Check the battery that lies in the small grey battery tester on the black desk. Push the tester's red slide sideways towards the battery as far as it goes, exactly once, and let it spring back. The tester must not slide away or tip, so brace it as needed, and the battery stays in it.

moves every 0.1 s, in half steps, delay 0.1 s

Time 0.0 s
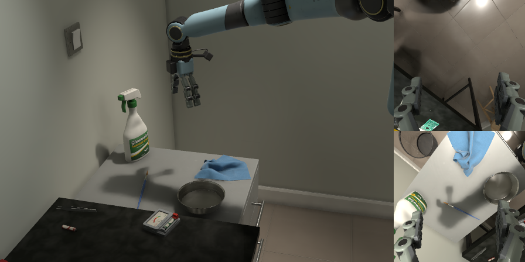C529 R481662602500600500549500413104e550582570 L548664335500600499549499413104e613633372

hold
R498500488500506500500
R496502467500514500500
R492506442503522500500
R490508421503526500500
R490512405500526500500
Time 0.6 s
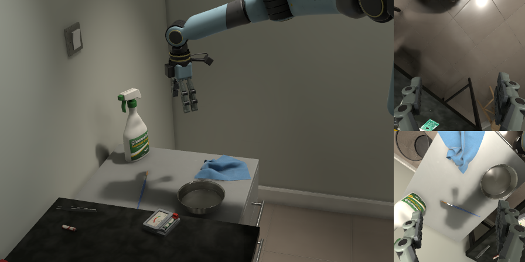C529 R480664594500600502539502408104e551579571 L548664335500600499549499413104e613633372

R490516398500526500500
R487518395500526500500
R486520396498528501500
R486522396498528501500
R487526395500526500500
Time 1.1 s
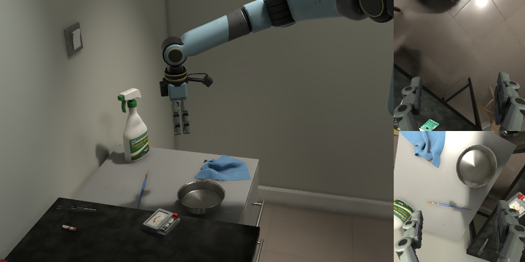C529 R477668568500600502515502401104e552583571 L548664335500600499549499413104e613633372

R486528396500526500500
R487530398500528500500
R488534399502528499500
R489536401502526499500
R489540404500526500500
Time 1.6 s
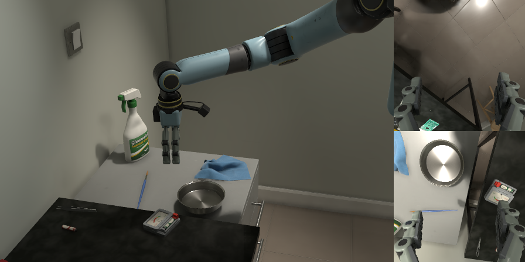C529 R474676541501600504490504401104e551606558 L548664335500600499549499413104e613633372

R490546405501526502500
R490552408501526502500
R490558411500526500500
R491562422502526499500
R494564435503526500500
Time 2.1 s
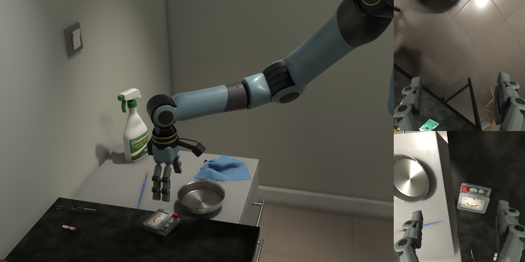C529 R472690517502600504466504406104e548623536 L548664335500600499549499413104e613633372

R496556454501524502500
R497546471501522502500
R500528487501516502500
R501512494
hold
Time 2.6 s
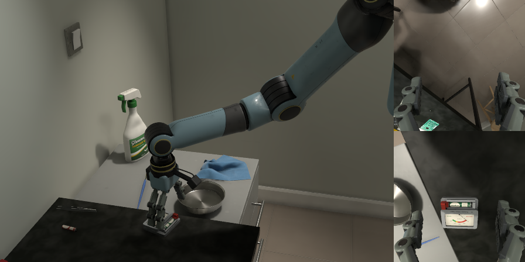C529 R471701508503600505449506414104e545627521 L548664335500600499549499413104e613633372

hold
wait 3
R501498502
hold
hold
R498502501500500500496
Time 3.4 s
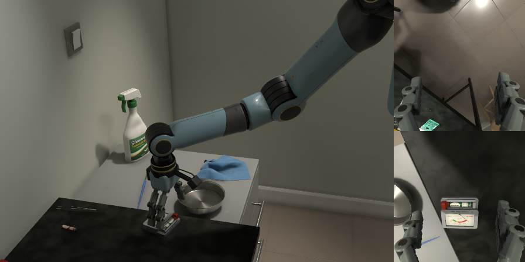C529 R471701508503600505450506414104e546628521 L548664335500600499549499413104e613633372

R498514504
R498528504500502500492
R500536503
R500536500498502501496
R500528497
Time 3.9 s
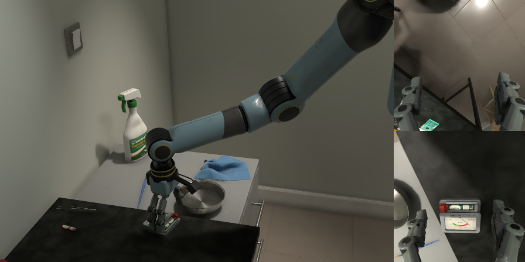C529 R470706509503600505449506414095e544627519 L548664335500600499549499413104e613633372

R502518499
R500508500500500500500
R501502502
hold
R501500502500500500487
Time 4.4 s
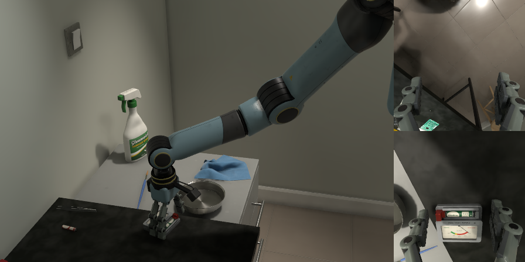C529 R470711509503600504448505415091e543627516 L548664335500600499549499413104e613633372

hold
R500498500
hold
hold
R500500500500500500484
